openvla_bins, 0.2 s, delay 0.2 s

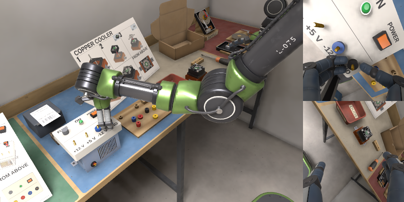R 376 -180 1029, -39 41 83, -25 -91 33, 126, tips 0 -75 146, 12 74 147, -12 74 147. L -151 74 857, 9 79 61, -8 -61 79, 24, tips 0 21 129, 12 -19 130, -12 -21 131. Base. Camera 703, -7 -78 -63

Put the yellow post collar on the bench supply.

128 128 128 128 128 128 255 128 128 128 128 128 128 128 128 128 127 120 122 128 128 128 51 128 128 128 128 128 128 128 128 127 128 128 128
